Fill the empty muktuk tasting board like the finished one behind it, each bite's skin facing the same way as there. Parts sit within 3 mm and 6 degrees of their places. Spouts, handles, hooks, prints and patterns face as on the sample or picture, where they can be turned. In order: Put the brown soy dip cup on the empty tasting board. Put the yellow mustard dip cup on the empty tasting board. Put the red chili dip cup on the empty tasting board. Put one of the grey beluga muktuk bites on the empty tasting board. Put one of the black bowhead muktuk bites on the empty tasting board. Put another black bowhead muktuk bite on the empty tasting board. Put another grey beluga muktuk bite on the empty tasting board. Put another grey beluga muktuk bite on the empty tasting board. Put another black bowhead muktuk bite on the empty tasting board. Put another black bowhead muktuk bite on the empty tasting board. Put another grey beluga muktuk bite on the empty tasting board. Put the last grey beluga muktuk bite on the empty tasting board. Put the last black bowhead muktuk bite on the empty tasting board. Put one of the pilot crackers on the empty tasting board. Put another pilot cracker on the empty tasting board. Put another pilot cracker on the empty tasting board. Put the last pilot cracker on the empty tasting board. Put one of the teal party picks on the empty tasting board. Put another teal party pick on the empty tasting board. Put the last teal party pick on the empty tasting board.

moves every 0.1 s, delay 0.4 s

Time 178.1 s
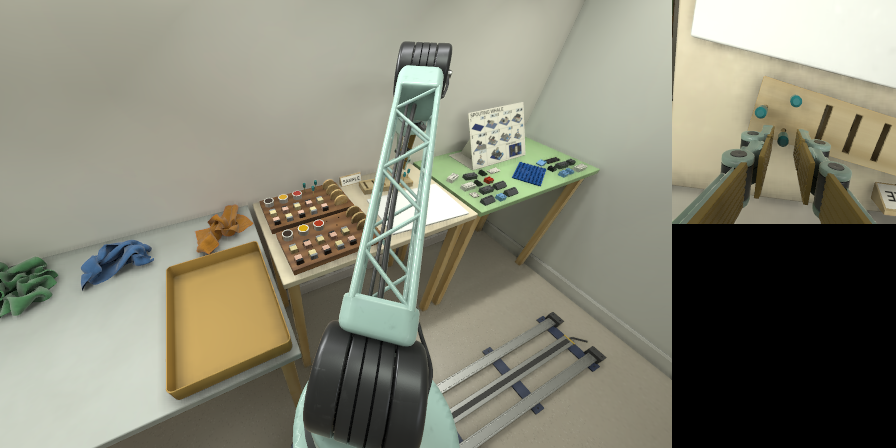C543 R577665531497600499410497457026e549542425

R500500500500500500485
hold
hold
hold
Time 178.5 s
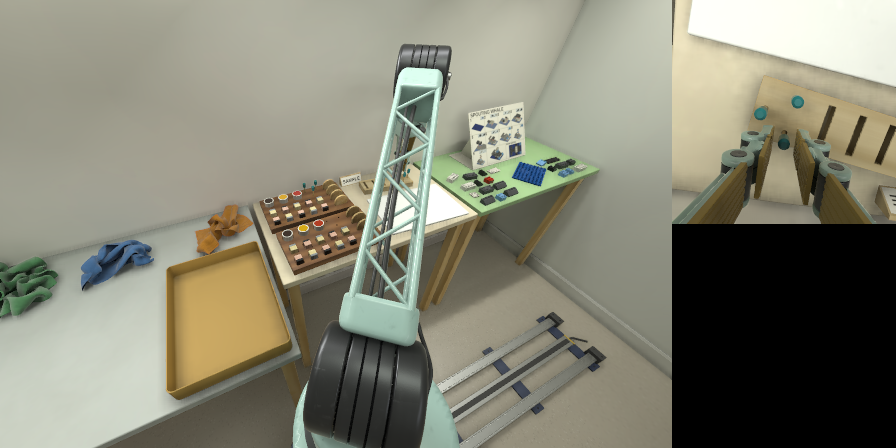C543 R577666531497600499410497457026e549543425

hold
hold
hold
hold
R500496500
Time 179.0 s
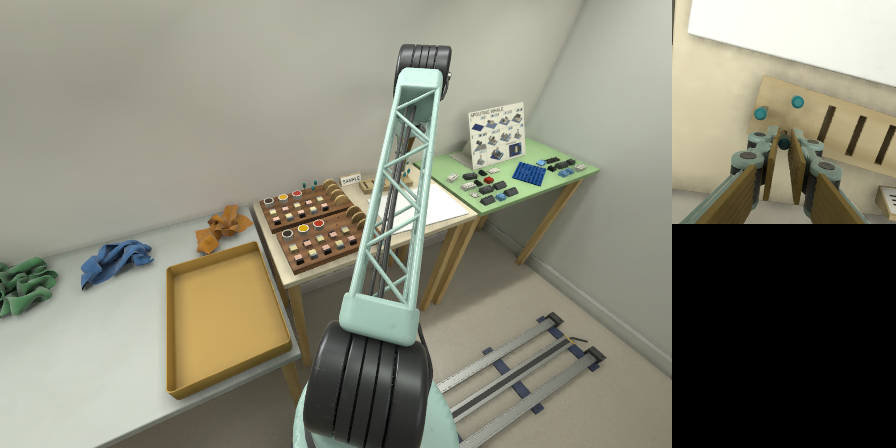C543 R577666531497600499410497457013e549543425

R500490500
R499478500
R498470499
R493469494
R486476486
R474487474
R465495466
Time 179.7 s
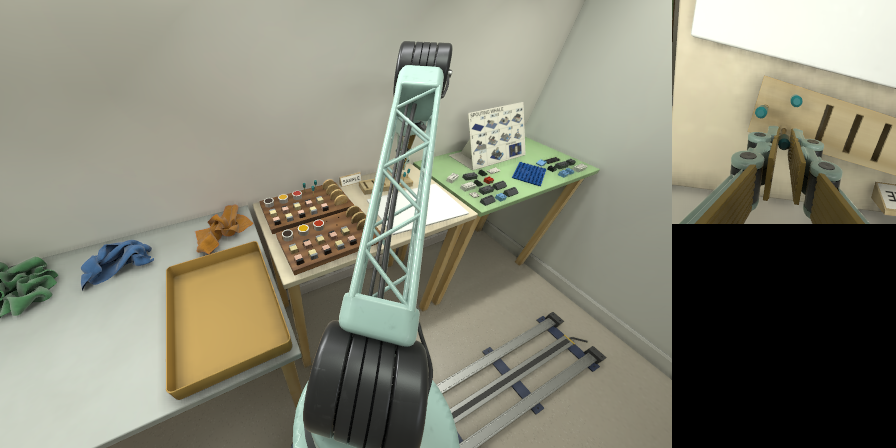C543 R577661531497600499410497457013e548539423

R457498459
R454499456
R452499453499500500500
R453499454
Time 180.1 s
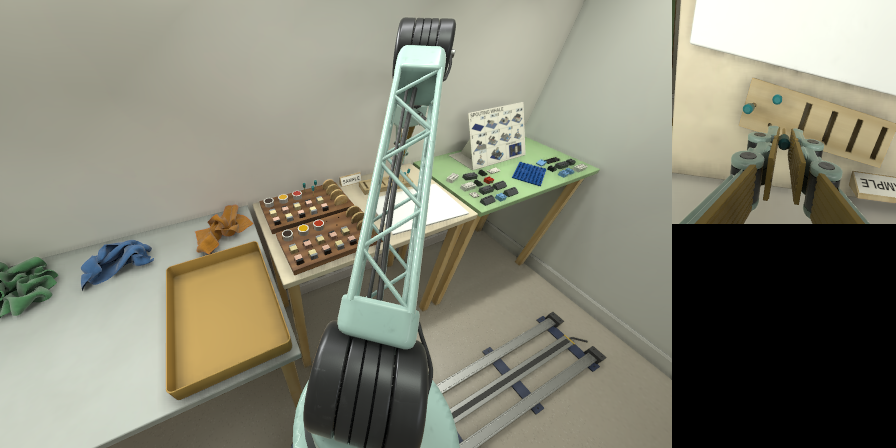C543 R569653524497600500410497457013e542523416

R453500454
R453499455498500501500
R453500455
R452500455
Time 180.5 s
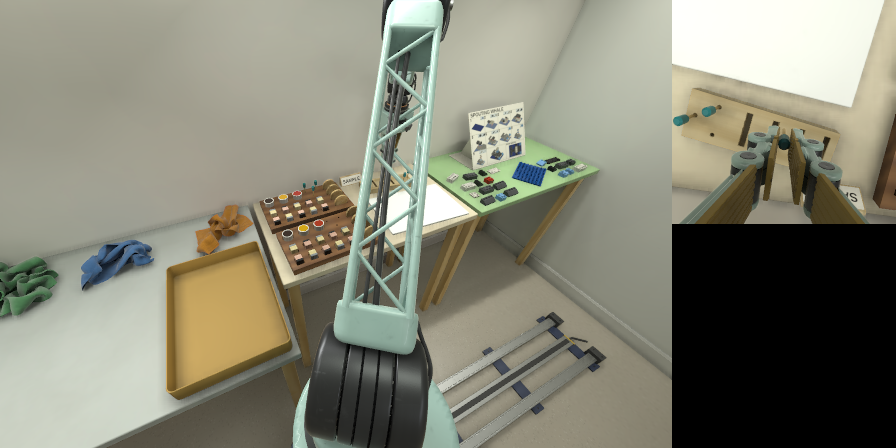C543 R551653506498600501410499457013e531503406

R452500454498500501500
R453500454
R453499454
R453500456
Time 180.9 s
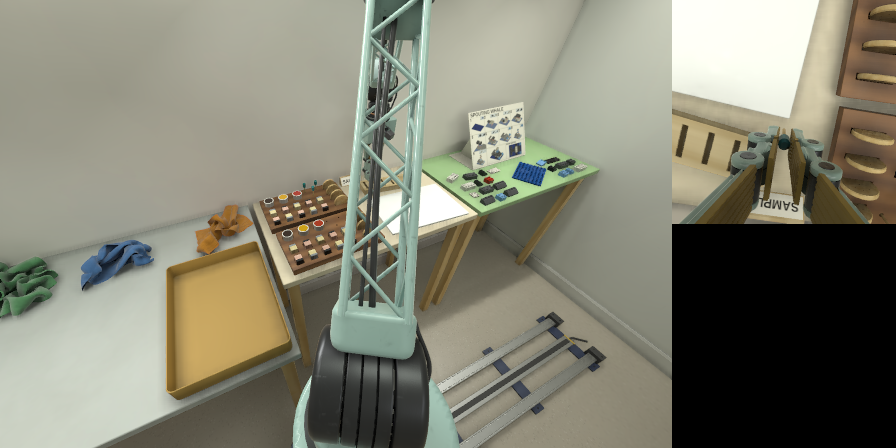C543 R531653488498600502409499458013e520490396

R453500455498500502500
R455501457
R461505463
R468510471498500501500
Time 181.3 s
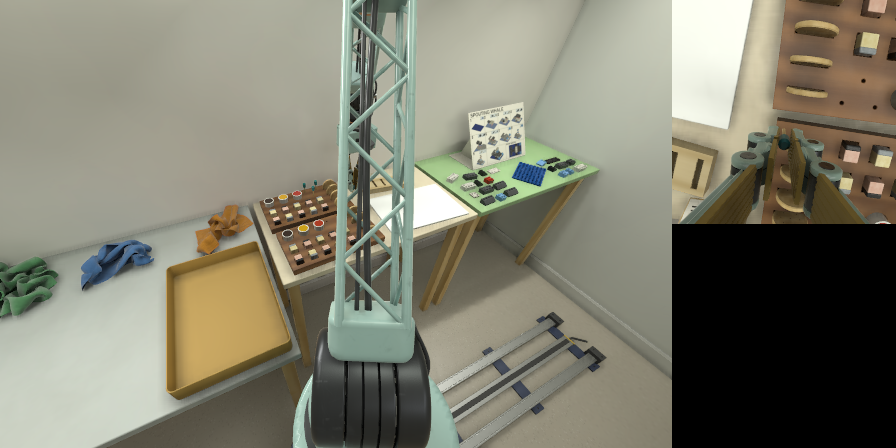C543 R514653472498600502409500458013e511483388

R480513482
R490512491
R496508498
R499503500
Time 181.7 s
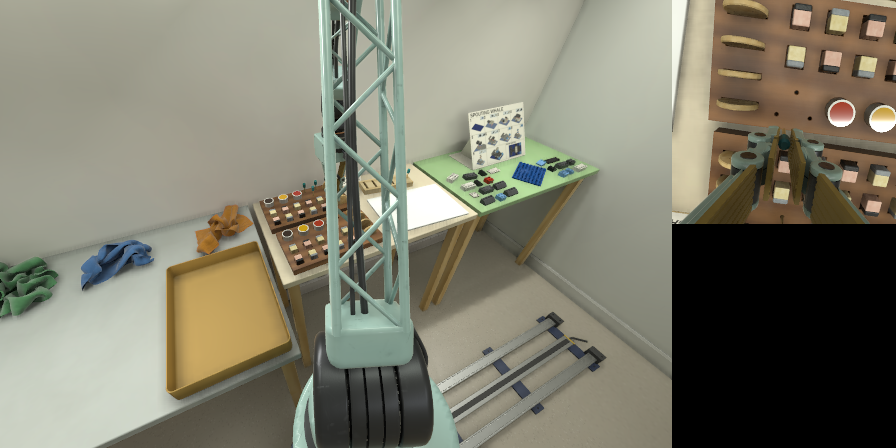C543 R494654453498600502409499458013e499475379

R500500500
hold
hold
hold
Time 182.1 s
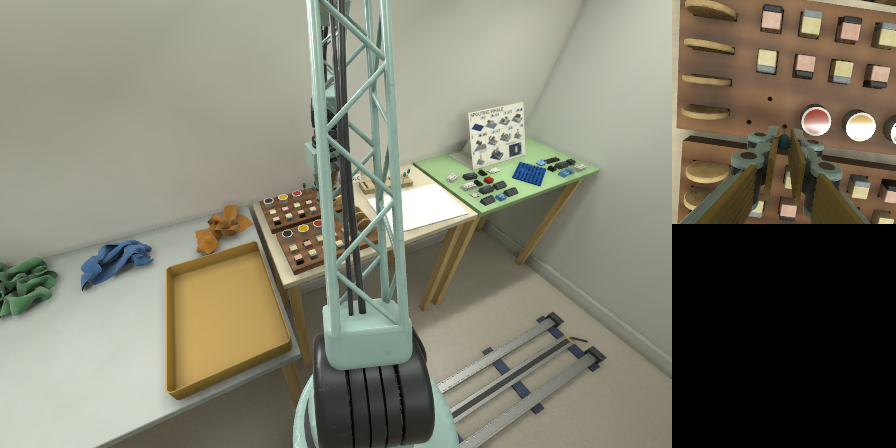C543 R490658449498600501409498458013e498476381

R500503500
R500507500
R500509500500500501500
R500509500
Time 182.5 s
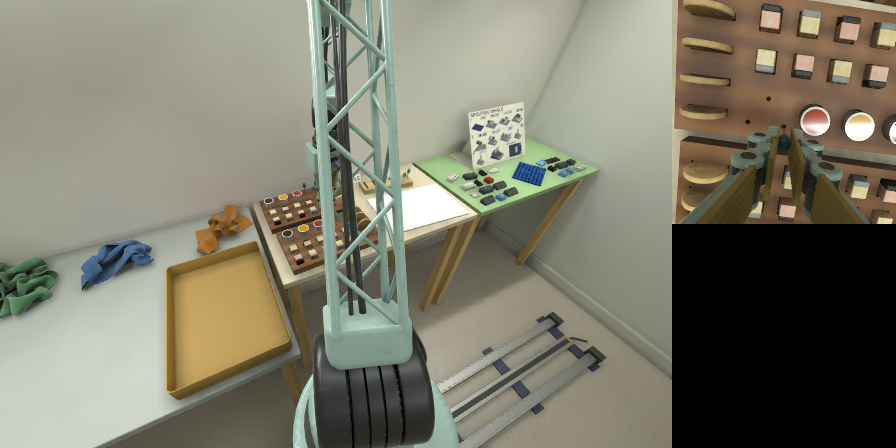C543 R490658449497600501409498458013e498477381

R501510500
R500512500
R501511500
R501508500
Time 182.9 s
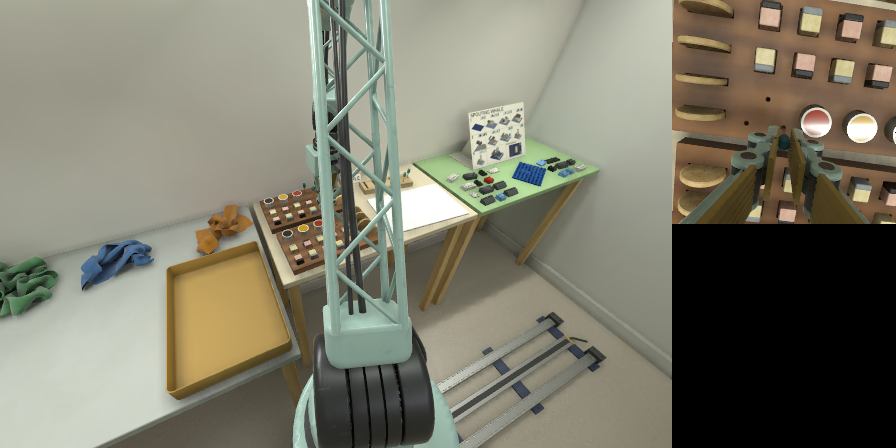C543 R490660449496600501409497458013e498478383

R501505500
R500503500
hold
R500501500
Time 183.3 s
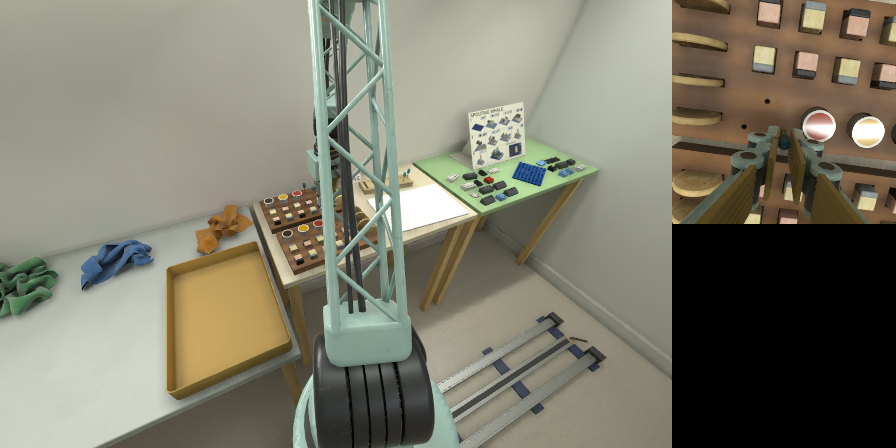C543 R490665449496600501409497458013e498481386

hold
hold
R500501500500500500514
hold
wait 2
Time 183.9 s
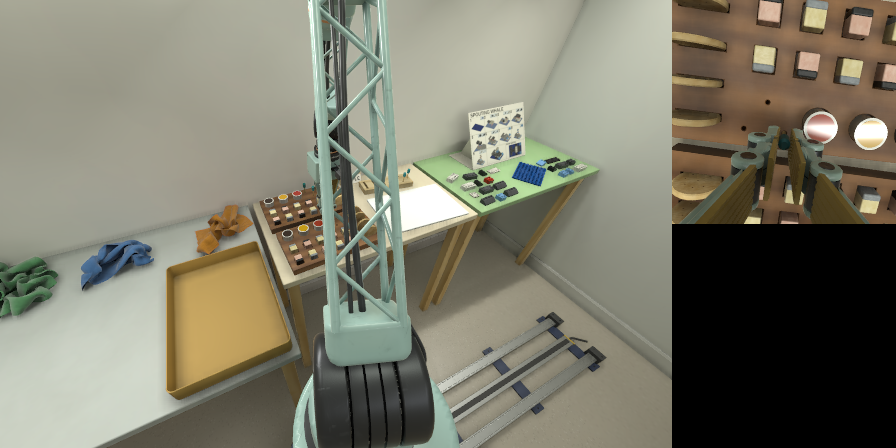C543 R490666449496600501409497458013e498481386

hold
hold
R500495500
R500489500
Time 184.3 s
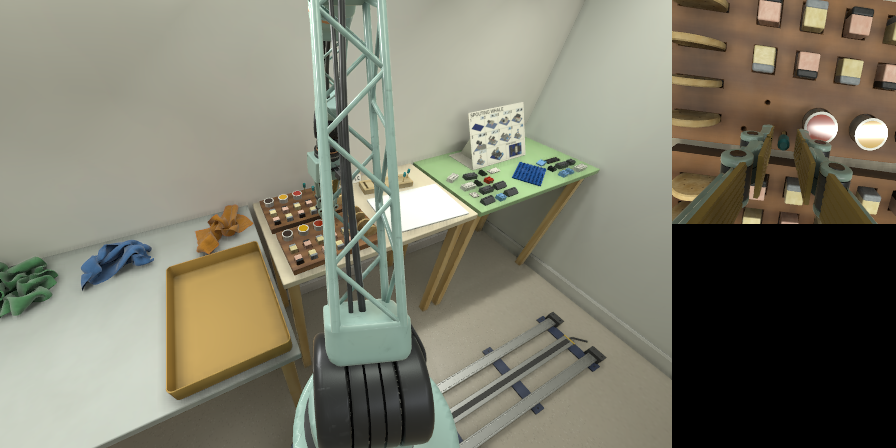C543 R490666449496600501409497458027e498481387

R500477501
R502469502
R510470508500502500500
R520480515499505500500
R533492527499508500500
R543498535499510500500
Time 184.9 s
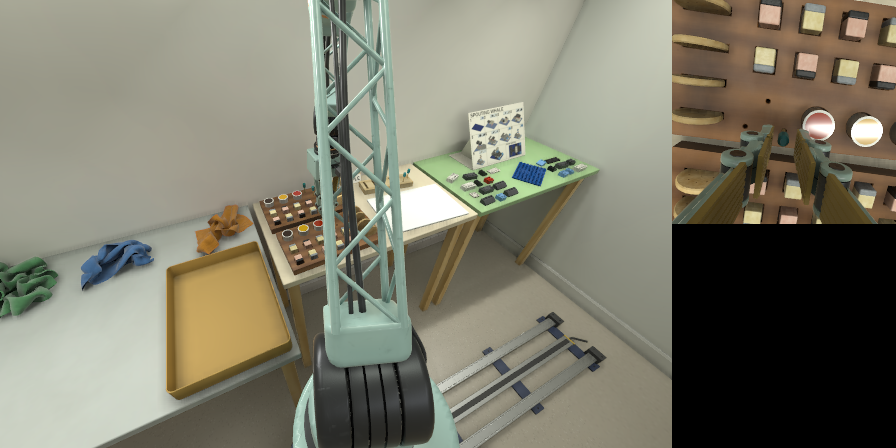C543 R490660449496600501409497458027e499477381

R550501541499512499500
R553501543500513499500
R554500544500513499500
R555500544501513499500
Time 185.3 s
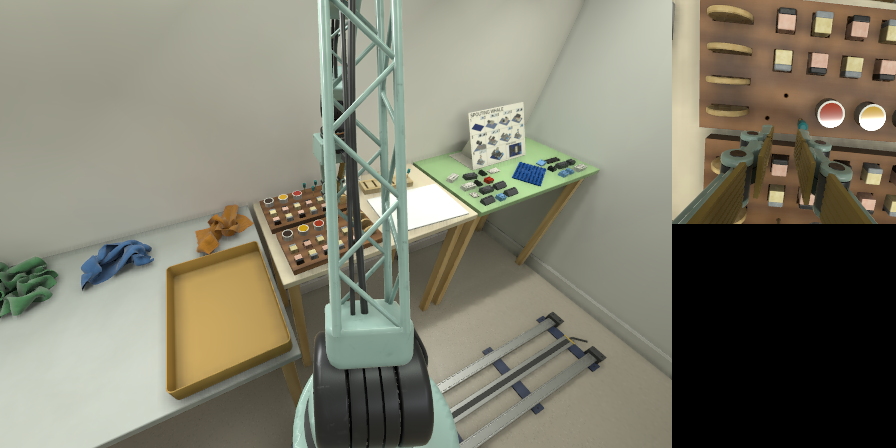C543 R500652457496600501406497465027e506477383

R554501544501513498500
R554501543501513498500
R553501544501512498500
R554501544501512498500
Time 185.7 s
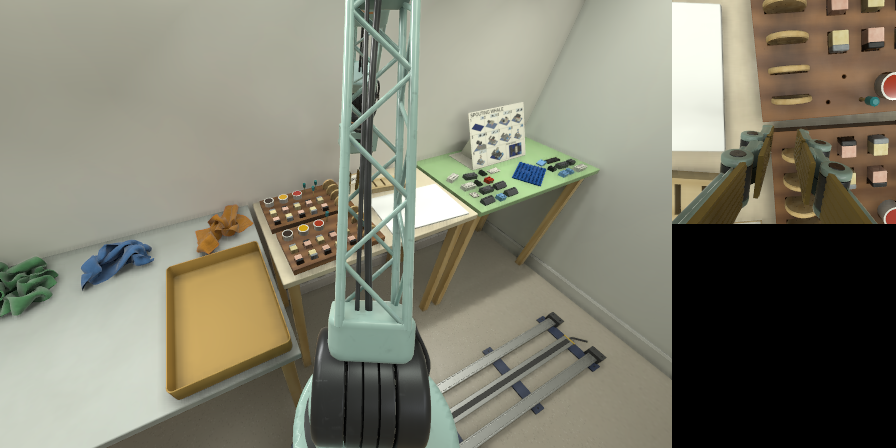C543 R522652474496600499402496482027e519486392

R554501544501513498500
R554502544501513498500
R554501544502513498500
R552501543502512499500
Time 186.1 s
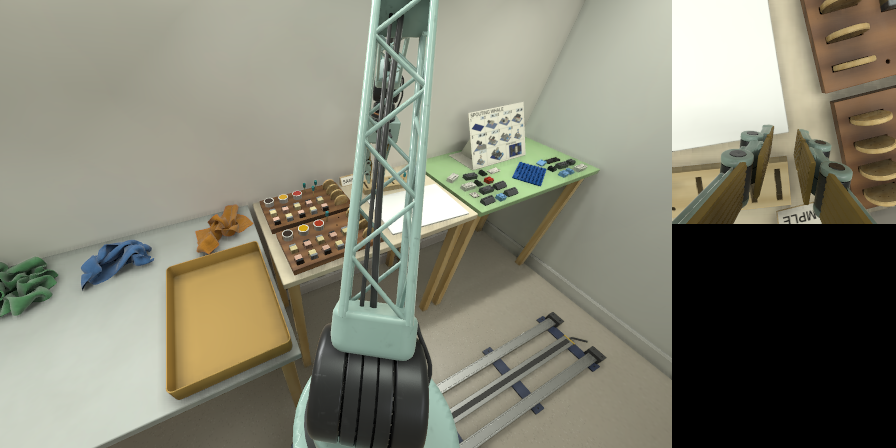C543 R544652491496600498400496500027e531498401

R545504537502511499500
R537509531502509498500
R523512521502506498500
R512512512
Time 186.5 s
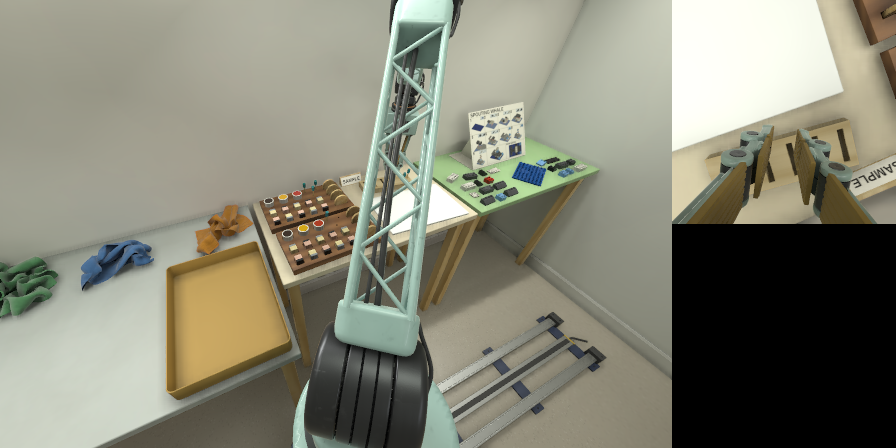C543 R566652509497600498402497518027e543515411

R504509504
hold
hold
hold
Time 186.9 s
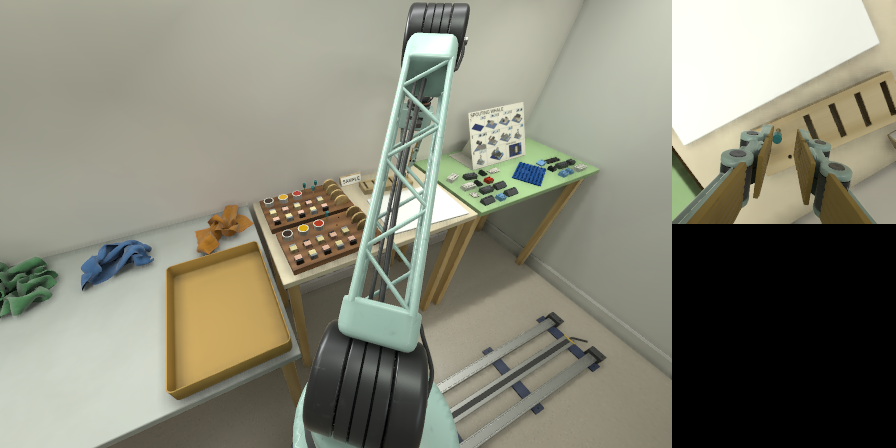C543 R580655519496600498404497529027e550527417

R500505500500501500500
R501510500
R501516500
R501518500
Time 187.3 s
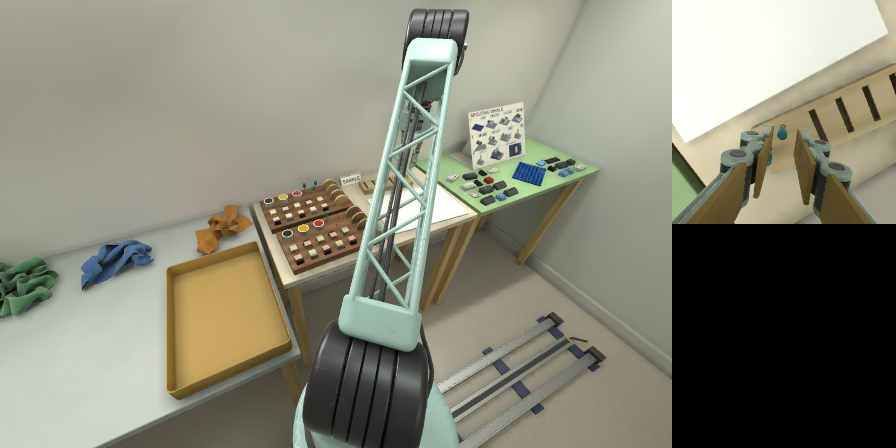C543 R580657520497600499404498529027e550527416

R500517500
R500515500
R500508500
R500504500
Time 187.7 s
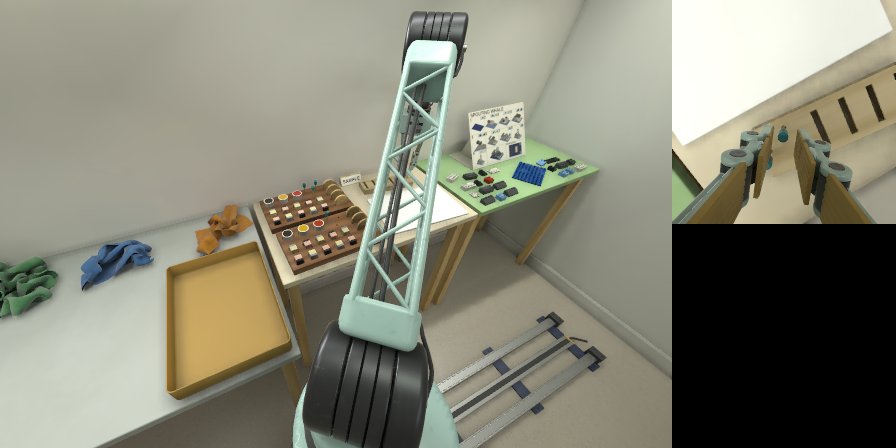C543 R581661520497600499405498530027e550529418

R500502500
R500501500500500500484
hold
hold
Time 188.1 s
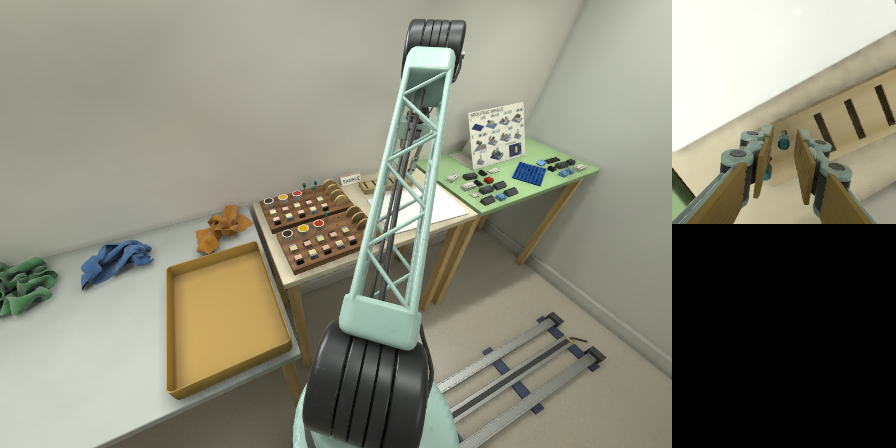C543 R581666520497600499405498530027e551531419

hold
hold
hold
R500496500
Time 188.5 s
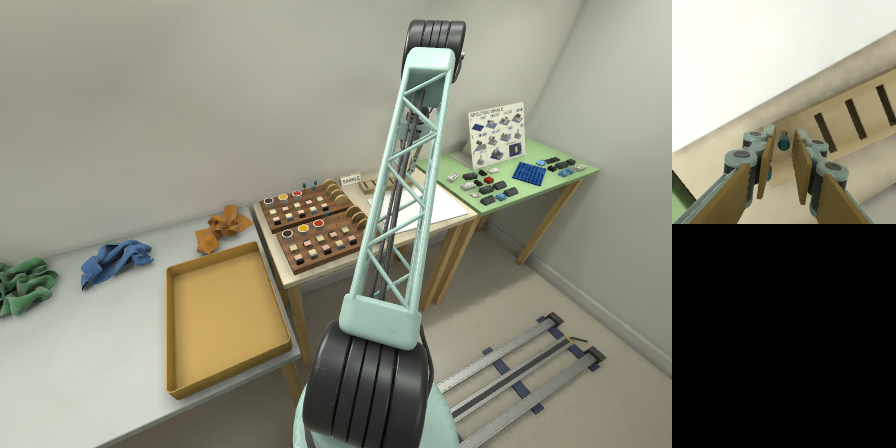C543 R581666520497600499405498530013e551532419

R500491501
R500477500
R499465498
R492454492
R484454484
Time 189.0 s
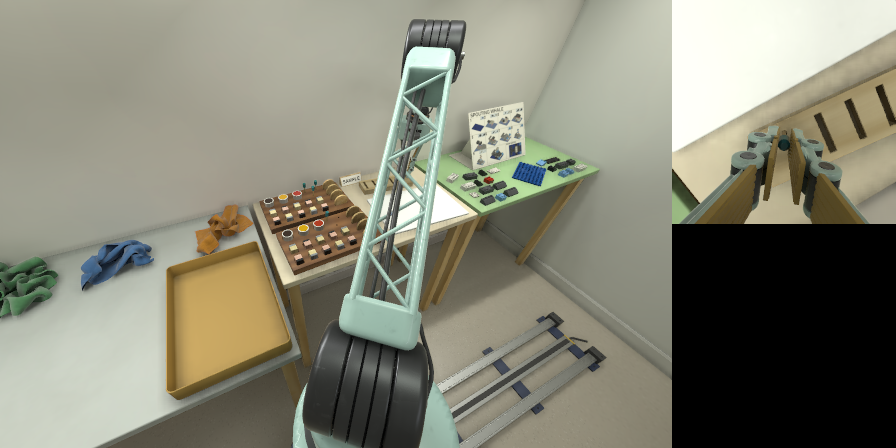C543 R581665520497600499405498530013e550531418

R471464472500500500500
R461476463
R454489457
R452496454499500500500
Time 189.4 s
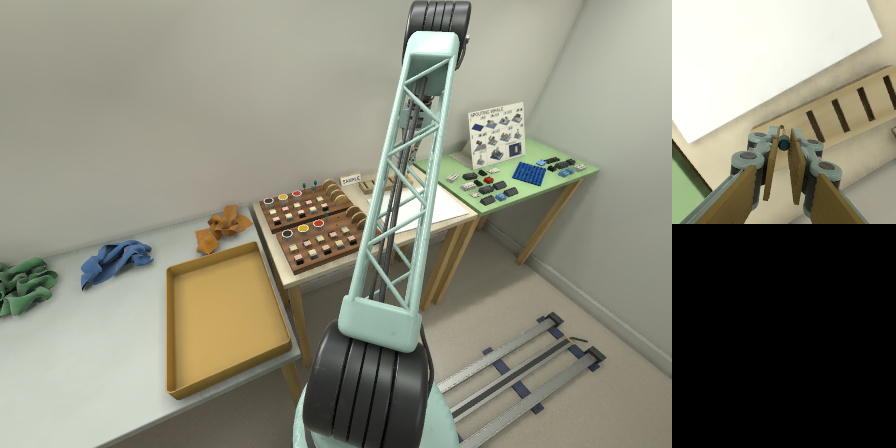C543 R578649517497600500405498530013e547519413

R452500452
R451500452
R451501453
R451500453498500501500
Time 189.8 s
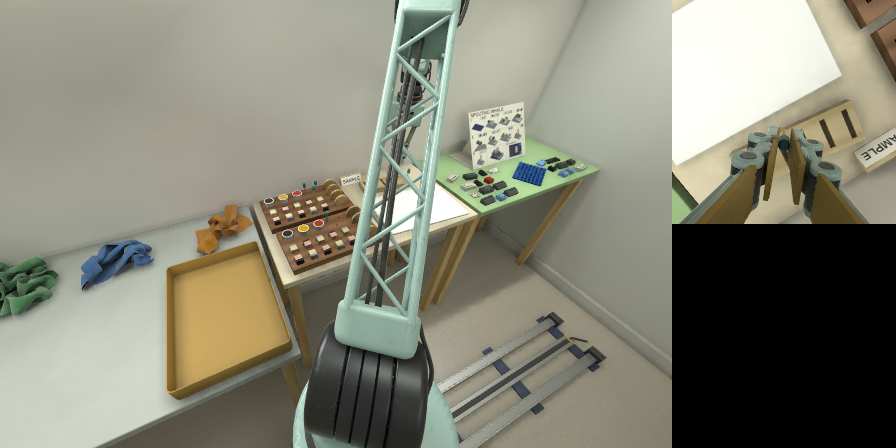C543 R560642500498600502405498530013e537498400

R451501453
R451501452498500501500
R451501453
R451503453
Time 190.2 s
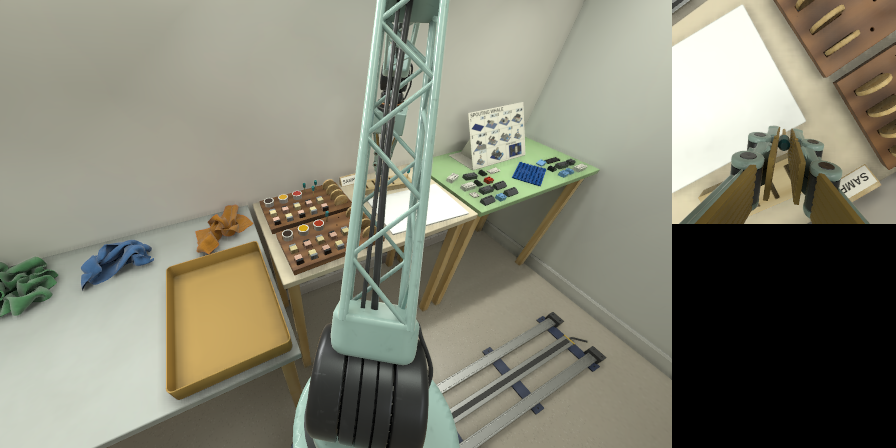C543 R540643482499600502405498530013e525484389

R452511453498500501500
R453521454
R459531460
R467535468
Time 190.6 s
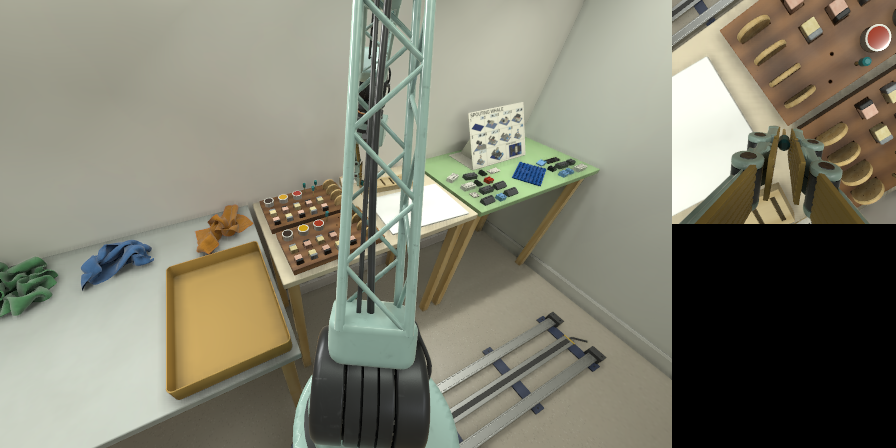C543 R522643465499600503405498530013e517476380

R479529480
R489518489
R496507496
hold
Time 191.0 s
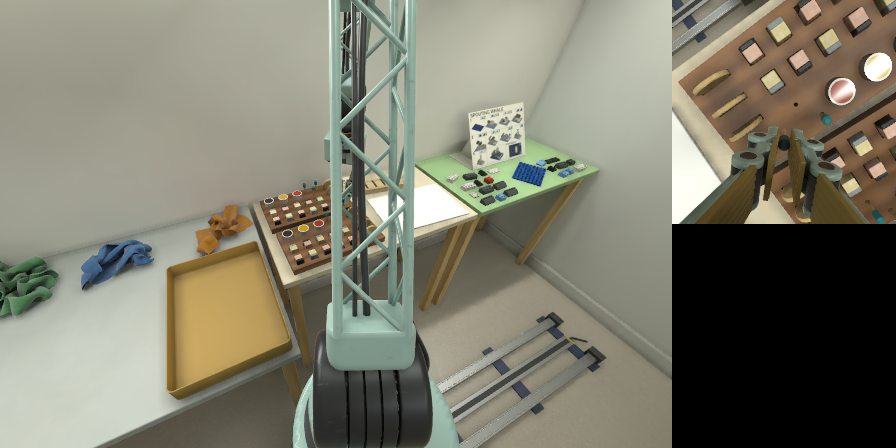C543 R503654447500600503405499530013e505473376

hold
hold
R501503500500499501500
R502506499
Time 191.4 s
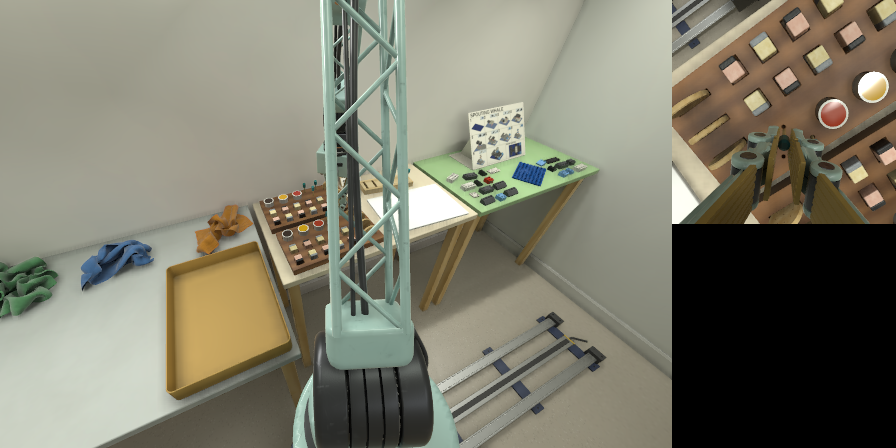C543 R500658444499600501405498530013e503474379

R502508499
R500508500
R500509500501500500500
R500511500
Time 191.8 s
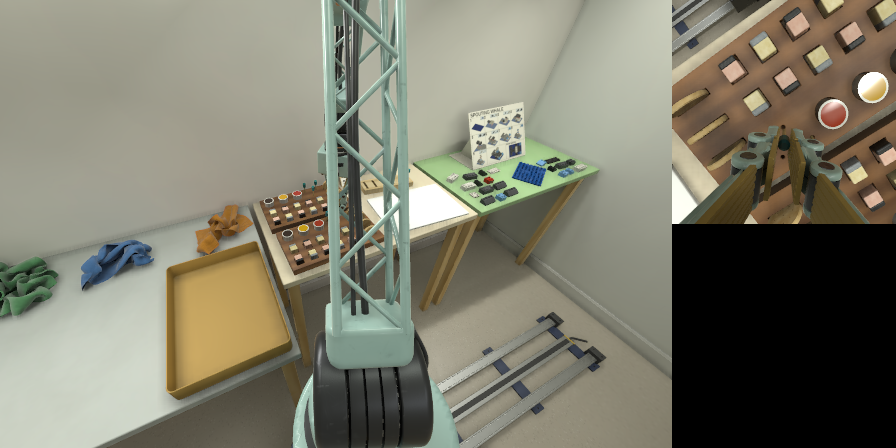C543 R500660444498600501404497529013e504475380

R500510499
R500508500
R501505500
R501503500
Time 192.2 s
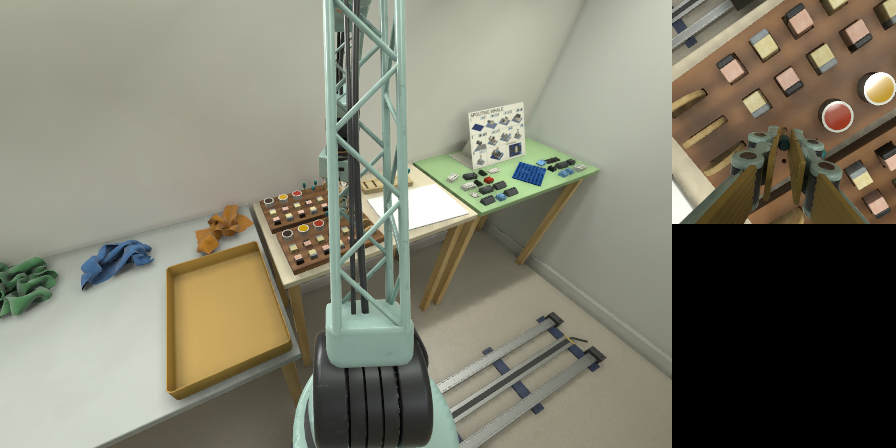C543 R500663443498600502404497529013e504477382

hold
hold
R500500500500500500514
hold
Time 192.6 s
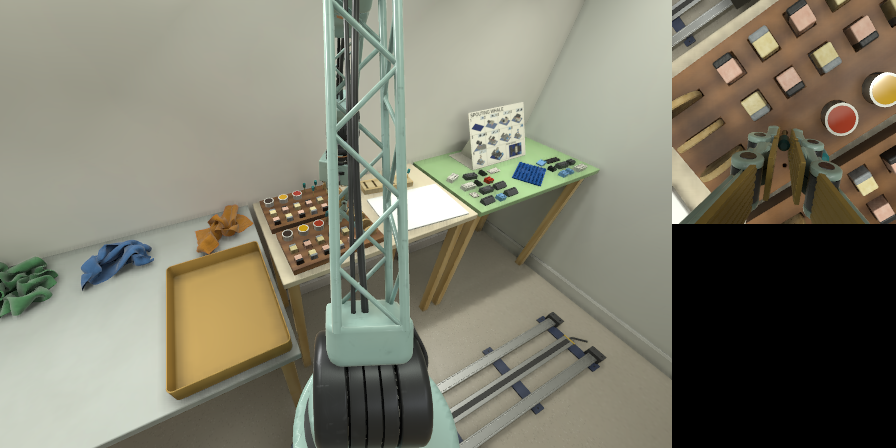C543 R501666443497600502404497529013e504479384

hold
hold
hold
hold
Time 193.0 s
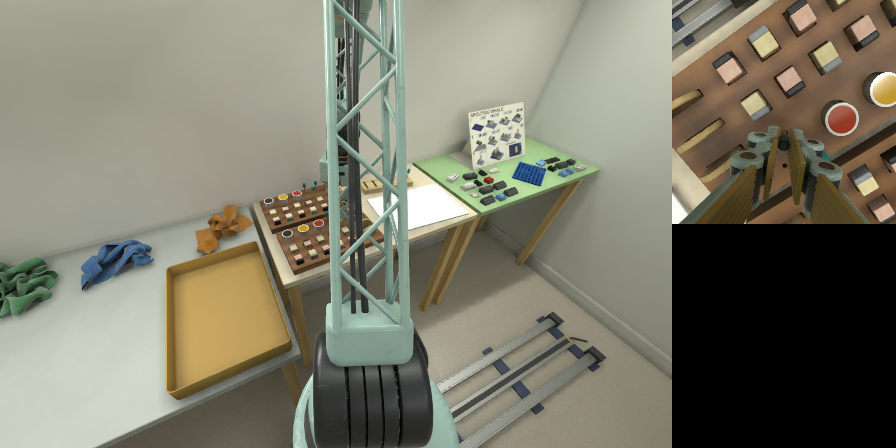C543 R501666443497600502404497529017e504478384

R500496500
R500490500
R501478500
R502470502
R507470508500501500500
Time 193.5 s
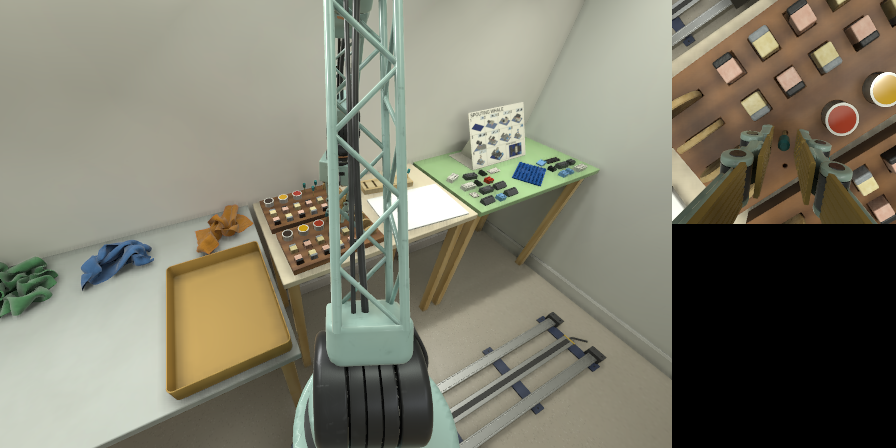C543 R501666443497600502404497529027e504478383

R514478515499503500500
R526490526499505500500
R536496536499506500500
R543501543499507500500
